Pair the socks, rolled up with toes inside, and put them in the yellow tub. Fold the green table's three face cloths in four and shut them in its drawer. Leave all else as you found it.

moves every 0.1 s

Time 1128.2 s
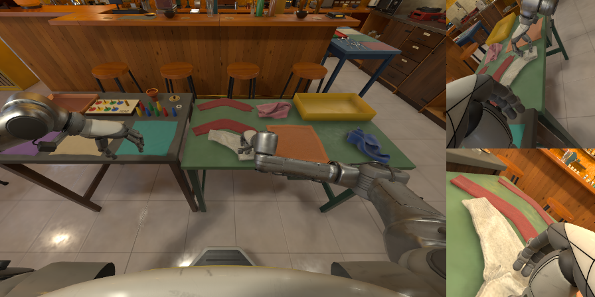C551 R527644372498599514483486597035t514525634i525576635m507576636r489577631e613601301 L414605333500600500413500450069t512492634i525406635m507407635r489406631e345557248 E500550

R500489500t500499500
R500489499502500500500t500497500i500504500m500504500r500503500
R501490499503500500500t500499500i500501500m500501500r500501500
R501491499t499496500i500504500m500504500r500504500
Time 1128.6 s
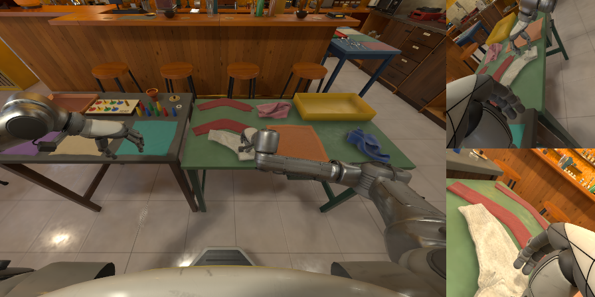C551 R527640372497598517483482597040t514523634i525579635m507579636r489579632e614600301 L414605333500600500413500450069t512492634i525406635m507407635r489406631e345557248 E500550

R501491498502500501500t500499500i500501500m500501500r500501500e502496501
R500491497503500501500t499496500i500504500m500504500r500504500e502496501
R501492497t500499500i500501500m500500499r500501500e502498500
R501493497502500500500t499496500i500504500m500504500r500504500e502500499
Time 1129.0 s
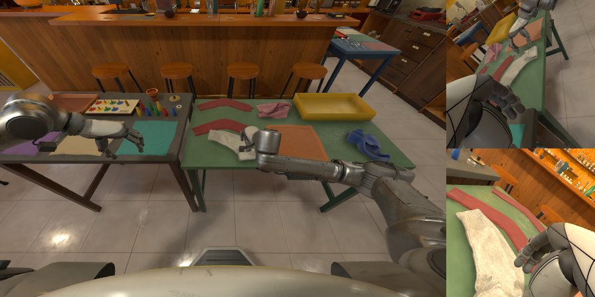C551 R527636371496598520483480596046t514520634i525582635m507582635r489582632e615599301 L414605333500600500413500450069t512492634i525406635m507407635r489406631e345557248 E500550

R501493496503500500500t500499500i500501500m500501500r500501500
R501494496t499496500i500504500m500504500r500504500
R501495496502500501500t500499500i500501500m500501500r500501500
R501496497t499496500i500504500m500504500r500504500
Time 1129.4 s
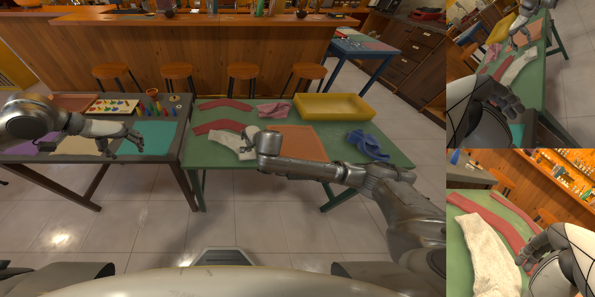C551 R527634370496597523483476596052t513517634i525585635m507585635r489586632e616599300 L414605333500600500413500450069t512492634i525406635m507407635r489406631e345557248 E500550

R501498497501500500500t499494500i500506500m500506500r500506500
hold
hold
hold
hold
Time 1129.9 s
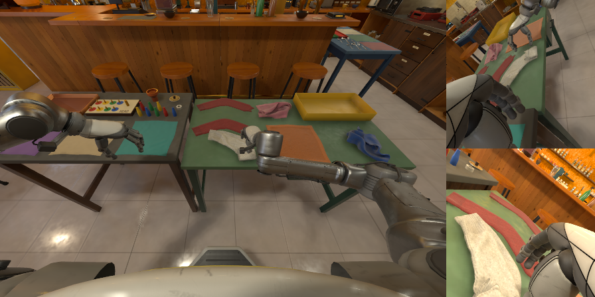C551 R527634370496597524483476596063t512511634i525591635m507591635r489591632e616599300 L414605333500600500413500450069t512492634i525406635m507407635r489406631e345557248 E500550

R501499497501500501500t500499500i500501500m500501500r500501500
R501499494502500501500
R501501490503500501500t499497500i500503500m500503500r500503500
R501502488503501500500t500498500i500501500m500502500r500502500
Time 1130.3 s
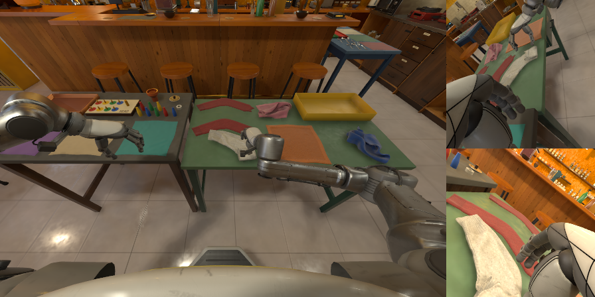C551 R527634367495596527483473595067t512510634i525593635m507593635r489593632e616601298 L414605333500600500413500450069t512492634i525406635m507407635r489406631e345557248 E500550

R502504486504501501500t499495500i500504500m500504500r500504500
R502505484505501501500t500498500i500502500m499502500r500502500
R502507485505501501500t499495500i500505500m499505500r500505500
R502508486505501501500t500498500i500502500m500502500r500502500e502510488
